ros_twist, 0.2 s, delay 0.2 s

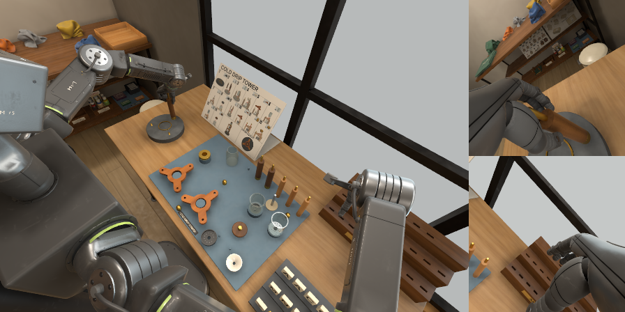R 519 -442 335, 0 0 -100, 100 0 0, 81, tips 13 -10 103, 18 89 104, 3 90 105, -11 90 102, -24 88 86. L 590 417 148, 0 0 -100, 15 -99 0, 29, tips 12 -19 104, 20 -60 105, 6 -60 105, -8 -34 55, -19 -33 49. Base. Camera 126 -377 820, 48 39 -78, 65 -76 3

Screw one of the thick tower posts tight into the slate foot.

right_twist: {linear: {x: 0.000, y: 0.000, z: 0.000}, angular: {x: 0.00, y: 0.00, z: 0.00}}
right_gripper: {position: 0.081}
right_thumb: {thumb_x: 0.000, thumb_y: 0.000, thumb_z: 0.000}
right_index: {index_x: 0.000, index_y: 0.000, index_z: 0.000}
right_middle: {middle_x: 0.000, middle_y: 0.000, middle_z: 0.000}
right_ring: {ring_x: 0.000, ring_y: 0.000, ring_z: 0.000}
right_little: {little_x: 0.000, little_y: 0.000, little_z: 0.000}
left_twist: {linear: {x: 0.001, y: -0.001, z: 0.002}, angular: {x: 0.00, y: 0.00, z: -0.08}}
left_gripper: {position: 0.018}
left_thumb: {thumb_x: 0.000, thumb_y: -0.005, thumb_z: 0.000}
left_index: {index_x: 0.000, index_y: 0.012, index_z: 0.000}
left_middle: {middle_x: 0.000, middle_y: 0.006, middle_z: 0.000}
left_ring: {ring_x: 0.000, ring_y: 0.000, ring_z: 0.000}
left_little: {little_x: 0.000, little_y: 0.000, little_z: 0.000}
cmd_vel: {linear: {x: 0.000, y: 0.000}, angular: {z: 0.00}}
